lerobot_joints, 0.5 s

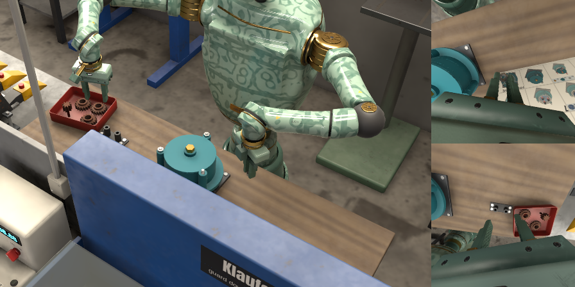R joints 104 64 -96 104 -122 111 -18, 453 -345 220, 0 0 -100, 37 -93 0, 48. L joints 99 48 -96 115 124 -104 72, 420 202 179, 0 0 -100, 47 88 0, 16. Torso joints 376. Base. Camera 1424 693 1404, -60 -37 -71, -54 84 3
{"right_j1.pos": 104.3, "right_j2.pos": 64.0, "right_j3.pos": -95.6, "right_j4.pos": 104.4, "right_j5.pos": -121.7, "right_j6.pos": 111.4, "right_j7.pos": -17.9, "right_grip.pos": 44, "left_j1.pos": 99.0, "left_j2.pos": 48.2, "left_j3.pos": -96.3, "left_j4.pos": 115.5, "left_j5.pos": 123.6, "left_j6.pos": -103.8, "left_j7.pos": 71.6, "left_grip.pos": 15, "t1.pos": 376.3, "forward.pos": 0.0, "left.pos": 0.0, "turn_left.pos": 0.0}

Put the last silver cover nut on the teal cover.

{"right_j1.pos": 104.3, "right_j2.pos": 64.0, "right_j3.pos": -95.6, "right_j4.pos": 104.4, "right_j5.pos": -121.6, "right_j6.pos": 111.4, "right_j7.pos": -17.9, "right_grip.pos": 44, "left_j1.pos": 108.1, "left_j2.pos": 27.4, "left_j3.pos": -106.0, "left_j4.pos": 100.7, "left_j5.pos": 127.6, "left_j6.pos": -93.1, "left_j7.pos": 133.2, "left_grip.pos": 0, "t1.pos": 376.3, "forward.pos": 0.0, "left.pos": 0.2, "turn_left.pos": 0.0}
